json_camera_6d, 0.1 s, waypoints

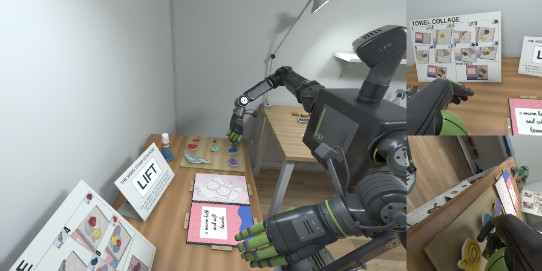R 146 35 1089, -45 79 42, 13 52 -84, 33, tips 15 13 110, 15 80 111, 6 43 75, -10 40 66, -22 39 60. L 130 203 434, -20 52 83, 93 -17 33, 96, tips 15 12 123, 21 -106 124, 4 -106 125, -13 -107 122, -28 -104 102. Base. Camera 1454, 3 -85 -52
{"right": {"position": [0.146, 0.035, 1.089], "rotation": [0.885, 0.321, 0.338, 0.132, 0.522, -0.842], "gripper": 0.033, "thumb": [0.015, 0.013, 0.110], "index": [0.015, 0.080, 0.111], "middle": [0.006, 0.043, 0.075], "ring": [-0.010, 0.040, 0.066], "little": [-0.022, 0.039, 0.060]}, "left": {"position": [0.130, 0.203, 0.434], "rotation": [-0.310, -0.836, 0.452, 0.930, -0.168, 0.328], "gripper": 0.096, "thumb": [0.015, 0.012, 0.123], "index": [0.021, -0.106, 0.124], "middle": [0.004, -0.106, 0.125], "ring": [-0.013, -0.107, 0.122], "little": [-0.028, -0.104, 0.102]}, "base": [0.000, 0.000, 0.000]}

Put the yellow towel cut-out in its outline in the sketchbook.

{"right": {"position": [0.146, 0.039, 1.091], "rotation": [0.885, 0.320, 0.338, 0.132, 0.523, -0.842], "gripper": 0.033, "thumb": [0.015, 0.015, 0.108], "index": [0.016, 0.078, 0.109], "middle": [0.006, 0.043, 0.075], "ring": [-0.010, 0.040, 0.065], "little": [-0.021, 0.039, 0.059]}, "left": {"position": [0.130, 0.203, 0.434], "rotation": [-0.311, -0.840, 0.444, 0.930, -0.172, 0.326], "gripper": 0.096, "thumb": [0.015, 0.012, 0.123], "index": [0.021, -0.106, 0.124], "middle": [0.004, -0.106, 0.125], "ring": [-0.013, -0.107, 0.122], "little": [-0.028, -0.104, 0.102]}, "base": [0.000, 0.000, 0.000]}
